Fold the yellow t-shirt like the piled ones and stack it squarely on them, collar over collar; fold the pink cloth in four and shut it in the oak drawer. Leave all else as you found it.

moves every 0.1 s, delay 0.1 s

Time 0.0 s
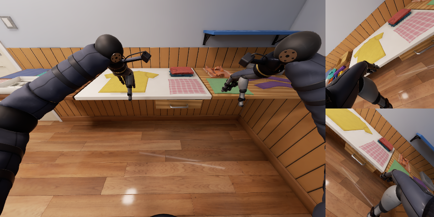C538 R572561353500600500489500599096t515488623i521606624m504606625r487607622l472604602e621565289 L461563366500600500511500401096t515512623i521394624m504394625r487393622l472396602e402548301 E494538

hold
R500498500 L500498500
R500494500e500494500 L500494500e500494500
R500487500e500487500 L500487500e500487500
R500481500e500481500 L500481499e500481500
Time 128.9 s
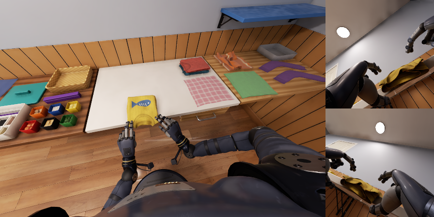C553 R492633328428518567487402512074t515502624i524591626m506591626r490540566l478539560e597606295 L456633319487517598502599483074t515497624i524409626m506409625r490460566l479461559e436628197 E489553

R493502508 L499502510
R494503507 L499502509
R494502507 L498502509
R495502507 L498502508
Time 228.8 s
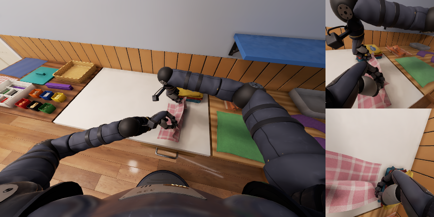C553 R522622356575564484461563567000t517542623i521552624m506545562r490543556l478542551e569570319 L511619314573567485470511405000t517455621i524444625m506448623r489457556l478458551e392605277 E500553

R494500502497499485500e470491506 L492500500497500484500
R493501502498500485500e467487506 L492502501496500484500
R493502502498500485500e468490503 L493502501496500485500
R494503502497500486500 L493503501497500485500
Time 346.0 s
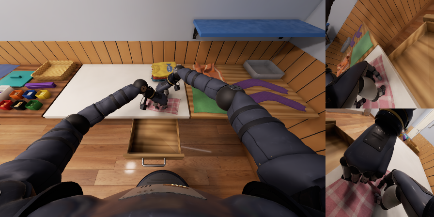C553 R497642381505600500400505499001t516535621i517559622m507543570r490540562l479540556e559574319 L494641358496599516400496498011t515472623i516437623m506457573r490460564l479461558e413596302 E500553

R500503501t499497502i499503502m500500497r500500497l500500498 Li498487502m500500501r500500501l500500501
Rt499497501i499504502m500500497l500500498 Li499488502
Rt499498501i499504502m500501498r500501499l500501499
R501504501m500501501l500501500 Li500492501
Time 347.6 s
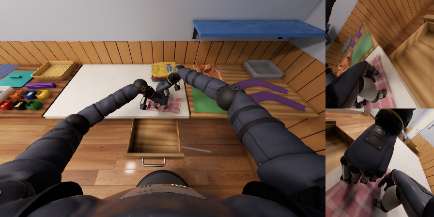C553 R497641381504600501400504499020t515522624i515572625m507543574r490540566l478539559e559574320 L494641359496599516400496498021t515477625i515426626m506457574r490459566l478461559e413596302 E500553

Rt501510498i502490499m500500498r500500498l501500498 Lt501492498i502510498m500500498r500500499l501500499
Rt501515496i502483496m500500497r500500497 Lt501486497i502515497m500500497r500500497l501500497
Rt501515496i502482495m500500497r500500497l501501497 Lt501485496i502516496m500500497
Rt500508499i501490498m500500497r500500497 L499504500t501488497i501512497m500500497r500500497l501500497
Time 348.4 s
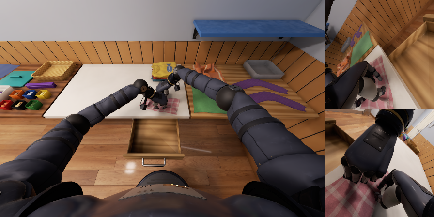C553 R497642381505600501400505499000t516535622i516557623m507544568r490540560l479540554e559574320 L494641359496599516400496498013t515475625i515437624m506457573r490460565l479461558e413596302 E500553

R500504501t499497501i499503502m500501499l500501499 Lt500502500i498483502
Ri499504502m500500501r500501501l500500501 Lt500499499i499485501
Rt499497501m500500503r500500503l500500502 L500506500
R501505501i499505502r500500502 L500505500t500495499i500501500
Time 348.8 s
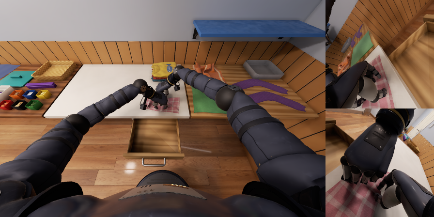C553 R497642381505600501400505499002t515533623i516557623m507544568r490541560l478540555e559574320 L494641359496599516400496498019t515476624i514426626m507457574r490460566l479461560e413596302 E500553

Rt500496501i499507502m500499503r500500502l501499502 Lt501489498i502512498m500500498r500500498l500500498
Rt500494501i499509502m500499504r500501503l501498503 Lt501483496i503519496m500500497r500500497
Ri499510502r500501503l500499504 L499505501t501484496i503519495m500500497l501500497
R501504501t500494501i499511502r500500502l500500502 Lm500500497r500500497l501499497
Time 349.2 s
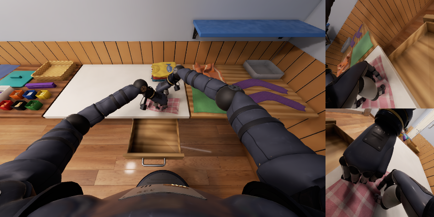C553 R497642381504600501400504499005t516530624i516558624m507543572r490541563l479539558e558574320 L494642359496599516400496498000t516461621i517443622m507457571r490460564l479461558e413596302 E500553

Ri498512502m499501502r500500502l500500501 L499503501t500497500i500503500m500500497r500500497
Rt499496501i498513502l500500501 L499503501t500503502i500498502m500500497l500500498
Rt499497500i498512502r500499501 L499504501m500500497r500500497l500500498
Rt499498500i498512502 Lt500503502m500500497l500500498
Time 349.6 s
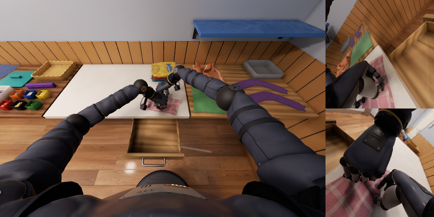C553 R497641381504600501400504499013t515526625i516564624m506544574r490541565l478539560e558574320 L494642359495599516400496498000t516461622i517444623m507457568r491460561l479460555e413596302 E500553

Rt499500500i498511502r500499501 Lt500503501i499496502m500499498r499499498l500499498
Rt500505500i499503501 Ll500499500
Rt501512498i501494499m500500498r500500498l501501498 Lt499506501i498494502m500500502r500500502l500500502
Rt502518495i502488496m500500497r500500497 Lt499508501i498492502m500500505r500501504l500501503
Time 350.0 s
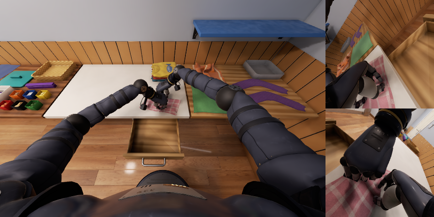C553 R497641381504600501400504499009t515530624i515564625m506544574r490540566l479539559e559574320 L494642359496599516400496498000t515463623i516444623m507456566r490459559l479459554e413596302 E500553

Rt501517495i502486496m500500497l501500497 Lt500508502i499491503
Rt501508498i501492498m500500497r500500497l501500497 Lt500508502i499490503l500500502
Rt500502500i500498500m500500497 L499504501i498489503m499500502r500500502l500500502
R501504501t499500500i500499500m500500497r500500497l500500498 Lt500505501i498488503m499500502r500500502
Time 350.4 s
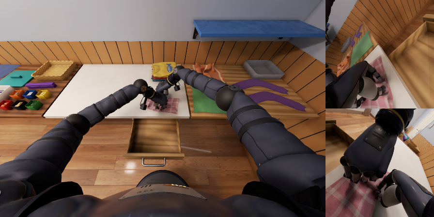C553 R497642381504600501400504499000t517540622i517556623m506544569r491540562l479540556e559574320 L494641359495599516400496498007t515470624i516442624m507456571r490460563l478460557e413596302 E500553

Rt499499501i500501501m500500497r499500497l500500498 Li498488502m500500502r500500502l500500502
R501505501t499497501i499503501m500500497l500500498 Li498487502m500500502r500500502
Ri499504502r499501499l500501499 L501504500t501500500i498488502m500500502
Rt499496501m501500500r500501500 Lt501493499i500500501l501501501
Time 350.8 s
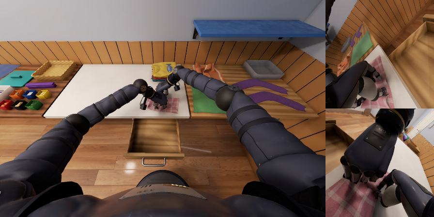C553 R497642381505600501400505499000t516539622i516556623m506544566r490540559l479540554e558574320 L494641359496599516400496498013t515473625i515435625m506456574r490460566l478460559e413596303 E500553

Rt499495502i499505502m500500502r500500503l500500502 L500505501t501486497i501510498m500500498r500499498l501500499
Rt499494502i499507502m500500505r500500504l500500503 Lt501481495i502517495m500500497r500500497l501500497
R502505501t499494501m500500504l500499503 Lm500500497
Rt499499500i499504501m500500506r500500504l501499504 L499503501t501490497i502509497m500500497r500500497l501500498
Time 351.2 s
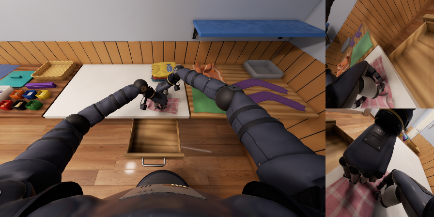C553 R497642381504600501400504499000t516536623i516557624m506544570r490540563l478540556e558574320 L494642359496599516400496498000t516460622i517445623m506456571r490460563l479460557e413596302 E500553

R501505500t500505499i500498500m500500502r500500502l501499502 Lt501491497m500500497r500500497l501500498
Rt501512497i501493498m500500498r500501498l500500498 L499503501m500500497l500500498
Rt502514495i502489496r500500497l501500497 L499504501t501493498i501507498m500500497r500500497l500500498
Rt501512496m500500497r500500497 Lt501491497i501510497m500500497l500500498
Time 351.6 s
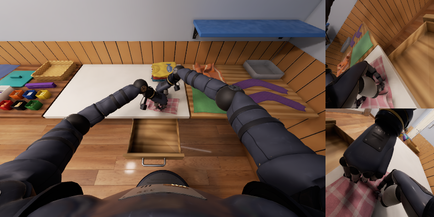C553 R497642381504600501400504499000t516540622i517555623m507544570r490541562l479539556e559574319 L494642359496599516400496498000t516460622i517445623m506456568r490460560l479460554e413596302 E500553

Rm500500497r500500497l501501498 Lt501490496i501510496m500500497r500499497l500499498
Rm500500497l500501498 Lt501488496i502511496m500500497l500499498
Rm500500497r500500497l500500498 Li502511496
Ri502490497m500500497r500501497l500500498 L499504501m500499498r500499499l500499499
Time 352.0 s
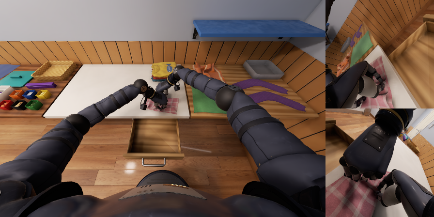C553 R497642381504600501400504499000t516540623i517555623m507544567r490541559l479540554e558574319 L494641359496599516400496498000t516460623i517446624m507456564r490459557l479459552e413596302 E500553

Rm500500497l500501498 Ll500499499
Li502512495r499499499
Ri501489496m500501498r500501499l500501499 Lr499499499
Rt501512496l500501499
Rr499501499 Lt501487495r500498499
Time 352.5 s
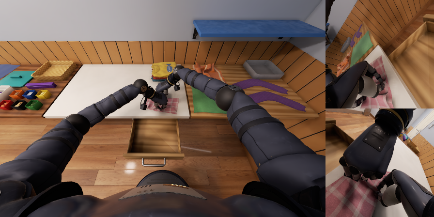C553 R497642381504600501400504499000t516540623i516555624m507545563r490542556l478542551e559574320 L494641359495599516400496498000t516460623i517446624m507455563r490457556l478458551e413596302 E500553

Rt501513495r499501499 L499504501
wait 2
R501503501 L499501500
R501500501 L499499500499500500500
R501497501 L500496501
R501494501 L500493501t501490497i501509497
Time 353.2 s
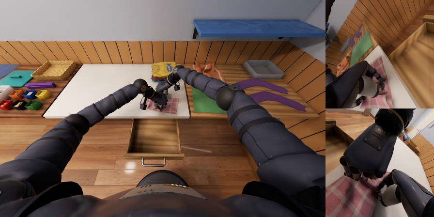C553 R497641380505600500400505499000t516540623i516555624m507545563r490543556l478542551e559574319 L494641358495599515400496498000t516460623i517446624m507455563r490457556l478458551e413596302 E500553

R500492500 L500491500t500495499i500504499
R500491499 L500492499t500497499i500503499
R500492500499500500500 L500493500499500500500t500496499i500504499r500500501
R500494501 L500495500
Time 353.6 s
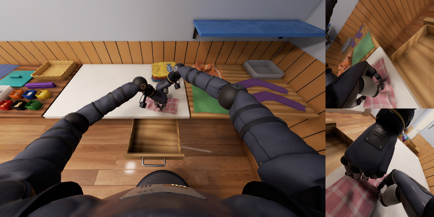C553 R497638381505600500400505499000t516540623i516555624m507545563r490543556l478542551e560572320 L494637358495599514400496498000t515460623i516445624m507455563r490457556l478458551e413594303 E500553

L500497500
Lm500500501
R500500499 Li501505499l500500501
hold
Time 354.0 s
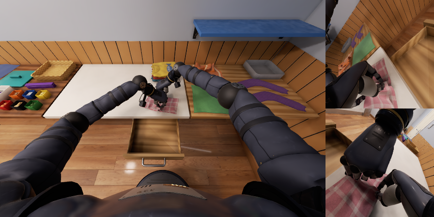C553 R497637381505600499400505499000t516540623i516555624m507545563r490543556l478542551e560572320 L494637358495599514400496498000t515460623i516445625m507455563r490457557l478458551e413594303 E500553

Lt501495498i501505498
Li501505498
Lt500494498
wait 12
R500499500500501500500 L499500500500502500500
R500499499500503500500 L497501500500505500500
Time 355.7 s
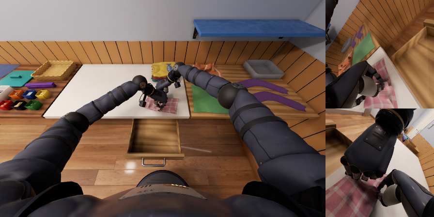C553 R497637381505600499400505499000t516540623i516555624m507545563r490543556l478542551e560572319 L494637358495599514400496499000t516460623i517445625m507455564r490457557l478458552e413594303 E500553

R500499499501505500500 L495501501500507500500
R500498498501506500500 L493502501501508500500
R499498498500506500500 L493502500501508500500
R499498499500506500500 L493502500500508500500
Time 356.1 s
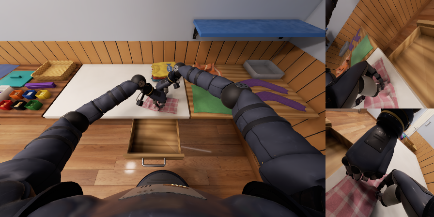C553 R497637380505600500400505507000t516540623i516555624m507545563r490543556l478542551e564571319 L492637359497599515401496509000t516460623i517445625m507455564r490457557l478458552e412594303 E500553

R499498499500505501500 L494501501500507500500
R499499499500504501500 L495501501500505500500r500501500
L497501500500503500500t500500499i500501499m500500502r500501501l501501501
R500500499 L499501500t500510501i499491501m500500504r500502505l501501503
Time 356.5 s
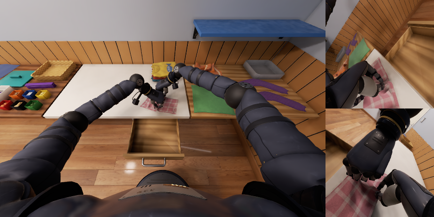C553 R496636380504600500401504514000t516540623i516555624m507545563r490543556l478542551e566571319 L489638359498599516402496518000t516460623i517445625m507455564r490457557l478458552e412593303 E500553

L500502500t499516501i498485501m500501505r500502508l500501504
L500502499t499515501i498486501m500501508l500501503
L500502499i499492500r500501505
L500502500m500501504r500500502l500500502
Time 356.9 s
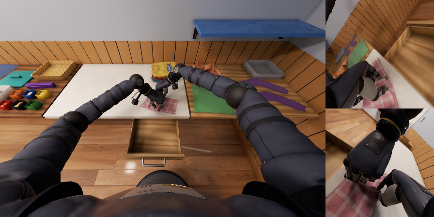C553 R496636380504600500401504514000t516540623i516555624m507545563r490543556l478542551e566571319 L489639359499599516402496518016t515474624i515432626m507456572r490459565l478460556e412594303 E500553

L500502500r500500501
L500502500
L500502500l501500502
L500502500
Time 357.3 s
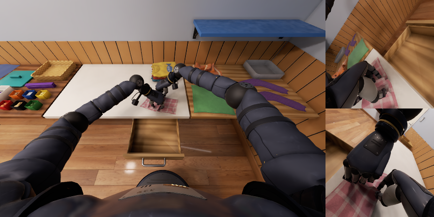C553 R496636380504600500401504514000t516540623i516555624m507545563r490543556l478542551e566571319 L489640359499599516402496518018t515476624i515430625m507457574r490460566l478460557e412594303 E500553

hold
L500501499l500501501
hold
hold
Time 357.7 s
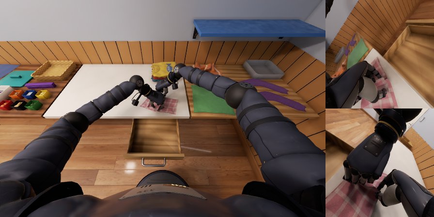C553 R496636380504600500401504514000t516540623i516555624m507545563r490543556l478542551e566571319 L489640359499599516402496518018t515477624i515430625m507457574r490460566l479460559e412594303 E500553

L500500500
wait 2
L500500500
L499501501499500498500
L498502501
L497502501499501498500
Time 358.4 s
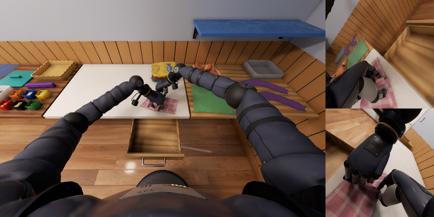C553 R496636380504600500401504513000t516540623i516555624m507545563r490543556l478542551e566571319 L489641359500599515402498518018t515477624i515430625m507457574r490460566l478461560e412595302 E500553

hold
hold
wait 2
L500502500
L500503501
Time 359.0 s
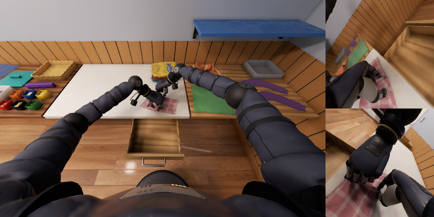C553 R496636380504600500401504513000t516540623i516555624m507545563r490543556l478542551e566571319 L489641359502599514402499519018t515477624i515430625m507457574r490460566l478461560e412595302 E500553

L500504500
hold
Li500499500
L499504501
hold
Lt500497500i500502500
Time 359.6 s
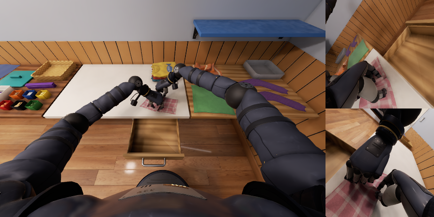C553 R496636380504600500401504514000t516540623i516555624m507545563r490543556l478542551e566571319 L489641360502599514402499519018t515477624i515430625m507457574r490460566l478461560e412595302 E500553

R500500501 Lt501490498i501509498m500500498r500500498l501500498
L500505500t502484496i502515496m500500497r500500497
Lt501485496i502515496m500500497l501500497
L499503500t501490497m500500497r500500497
Lt501494499i501506499m500500497r500500497l501500497
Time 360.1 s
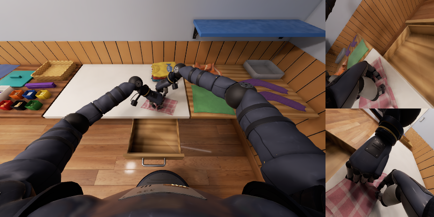C553 R496636380504600500401504514000t516540623i516555624m507545563r490543556l478542551e566571319 L489642359502599514402499519000t516461621i517444621m507457571r490460563l479461557e412595302 E500553

L500503500t500497500i500503500m500500497r500500497
Lt500500501i500501501m500500497r500500497l500500498
L499504500t500501501i500498501m500500497r500500497l500500498
Lt500502502i500497502m500500497l500499498
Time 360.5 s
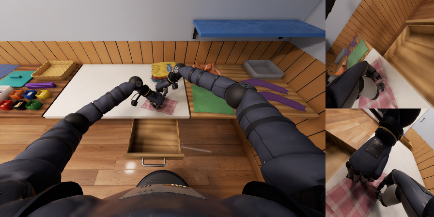C553 R496636380504600500401504513000t516540623i516555624m507545563r490543556l478542551e566571319 L489642360502599514402499519000t516461622i517445622m507457567r490460560l479461554e413595303 E500553

Lt500503502i499497502m500500499l500500499
Lt500506502i499495502m500500502r500500502l500500502
Lt499508502i498492503m499500509r500500508l500501507
Lt499509502i498491503r499498506
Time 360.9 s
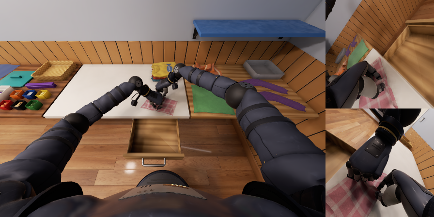C553 R496636380504600500401504514000t516540623i516555624m507545563r490543556l478542551e566571319 L489642360502599515402499519000t516462623i517444623m507457567r491460560l479461554e412595303 E500553

Lt500502501i499496502r499499505
L500505500t501492498i501503499m500499500r500500499l500499499
L500505500t502485496i502509497m500500497r500500497l501500497
Ll501500497
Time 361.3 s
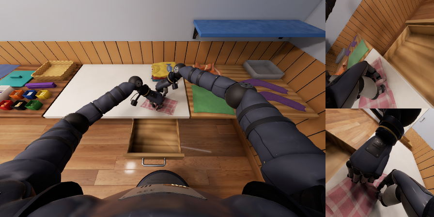C553 R496636380504600500401504514000t516540623i516555624m507545563r490543556l478542551e566571319 L489642360502599514402499519000t515462623i517444624m506456573r490460565l478461558e413595303 E500553

L499504500t501489497i501509497m500500497r500500497l501499497
Lt501488496i501510496m500500497r500500497l501499498
Lm500500497l500500498
Lt501488495i502511496m500500497r500499497l500500498
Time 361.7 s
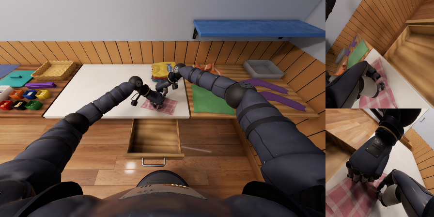C553 R496636380504600500401504513000t516540623i516555624m507545563r490543556l478542551e566571319 L489642360502599514402499519000t515460623i516445623m506456569r490459560l479460555e413595303 E500553

Lm500500497l500500498
Lm500500497r500499497l500499498
L499505500m500500497l500499498
Lr500499498
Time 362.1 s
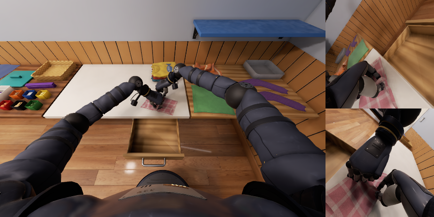C553 R496636380504600500401504514000t516540623i516555624m507545563r490543556l478542551e566571319 L489642360502599514402499519000t515460623i517445624m506456565r490458557l478459552e412595303 E500553

Lm500499498l500499499
Lr499499499
L499504500
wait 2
R500499500 L499502500
R500497501500500499500 L499499500
R500496501 L500496500500499500500
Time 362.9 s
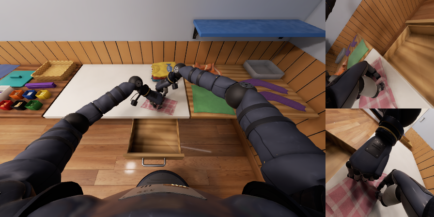C553 R496635380505600500401505514000t516540623i516555624m507545563r490543556l478542551e566571319 L489641359502599514402499519000t515460623i517445624m506455563r489457556l478458551e412595302 E500553

R499495501 L501493500500499500500t501490497i501508497
R499494501 L501490500t500495499i500504499m500500499
R499493501 L501489500t500497499i500502499
R499494501 L501489500500499500500t500496499m500500501
